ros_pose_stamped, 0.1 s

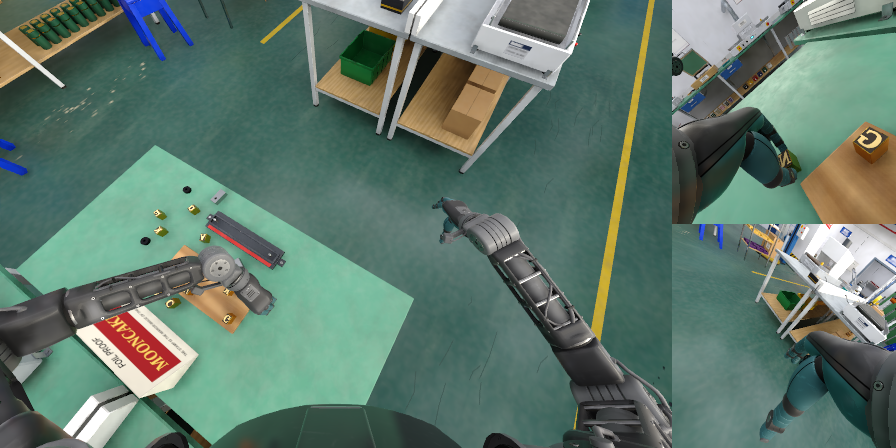R 479 -330 900, 0 0 -100, 100 0 0, 96, tips 15 -12 123, 21 106 124, 4 106 125, -13 107 122. L 241 224 830, -1 -1 -100, 68 73 -1, 15, tips 15 -26 125, 16 -68 126, 6 -44 74, -10 -40 66. Camera 216 0 1566, 36 0 -93, 0 -100 0
right_pose: {position: {x: 0.4795, y: -0.3296, z: 0.9002}, orientation: {x: 0.707, y: 0.707, z: 0.000, w: 0.000}}
right_gripper: {position: 0.0960}
right_thumb: {thumb_x: 0.0149, thumb_y: -0.0120, thumb_z: 0.1231}
right_index: {index_x: 0.0211, index_y: 0.1056, index_z: 0.1242}
right_middle: {middle_x: 0.0039, middle_y: 0.1063, middle_z: 0.1253}
right_ring: {ring_x: -0.0125, ring_y: 0.1067, ring_z: 0.1216}
left_pose: {position: {x: 0.2409, y: 0.2245, z: 0.8301}, orientation: {x: -0.367, y: -0.930, z: 0.004, w: 0.002}}
left_gripper: {position: 0.0151}
left_thumb: {thumb_x: 0.0154, thumb_y: -0.0256, thumb_z: 0.1247}
left_index: {index_x: 0.0157, index_y: -0.0677, index_z: 0.1257}
left_middle: {middle_x: 0.0061, middle_y: -0.0436, middle_z: 0.0742}
left_ring: {ring_x: -0.0101, ring_y: -0.0404, ring_z: 0.0659}

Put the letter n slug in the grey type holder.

right_pose: {position: {x: 0.4792, y: -0.3294, z: 0.8999}, orientation: {x: 0.708, y: 0.707, z: 0.000, w: 0.000}}
left_pose: {position: {x: 0.2414, y: 0.2245, z: 0.8281}, orientation: {x: -0.367, y: -0.930, z: 0.003, w: 0.002}}
left_gripper: {position: 0.0000}
left_thumb: {thumb_x: 0.0154, thumb_y: -0.0304, thumb_z: 0.1247}
left_index: {index_x: 0.0157, index_y: -0.0617, index_z: 0.1257}
left_middle: {middle_x: 0.0060, middle_y: -0.0436, middle_z: 0.0742}
left_ring: {ring_x: -0.0096, ring_y: -0.0403, ring_z: 0.0661}
